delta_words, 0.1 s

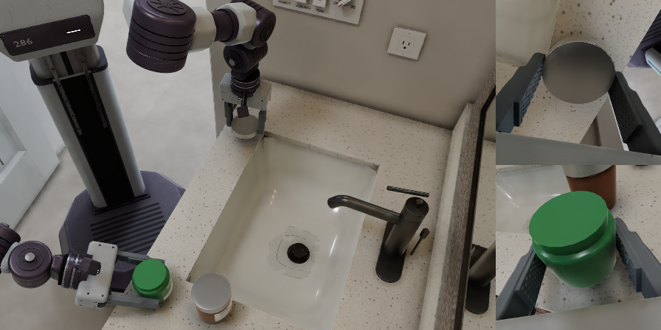R -168 815 353, 95 32 -1, -2 0 -100, 69. L -3 814 765, 0 100 0, -95 0 31, 71. Camera 854, 0 79 62, 100 0 0

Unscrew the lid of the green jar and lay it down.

R left 15 down 13 near 14 cw 1 close 9 L left 4 down 24 away 9 cw 14 close 10
